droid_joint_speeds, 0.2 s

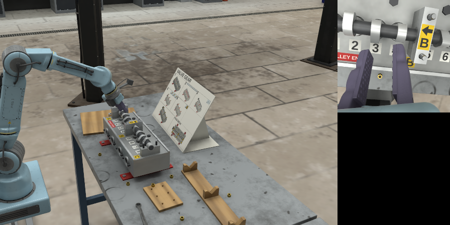R joints 16 8 14 108 -12 40 147, 557 -21 213, 50 0 -87, 32 -93 19, 25. Torso joints 438. Base. Camera 71 -1447 922, 40 81 -43, 90 -44 1

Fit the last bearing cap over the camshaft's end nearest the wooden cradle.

[-0.39, 0.23, 0.30, -0.41, -0.67, 0.72, -0.99, 0.65, 0.000, 0.000, 0.000, 0.00]
